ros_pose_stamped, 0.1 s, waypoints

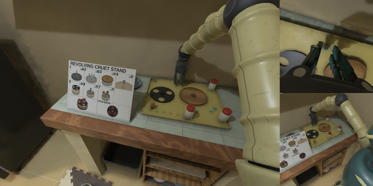R 895 -401 51, 0 0 -100, -38 -93 -1, 32. Base. Camera 134 -11 597, 77 -10 -64, -12 -99 0
pose: {position: {x: 0.8952, y: -0.4007, z: 0.0506}, orientation: {x: -0.981, y: 0.192, z: -0.001, w: 0.003}}
gripper: {position: 0.0317}
base: {forward: 0.0000, left: 0.0000, turn_left: 0.000}

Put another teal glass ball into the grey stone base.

pose: {position: {x: 0.8955, y: -0.3993, z: 0.0285}, orientation: {x: -0.981, y: 0.192, z: 0.004, w: 0.004}}
base: {forward: 0.0002, left: 0.0000, turn_left: 0.001}
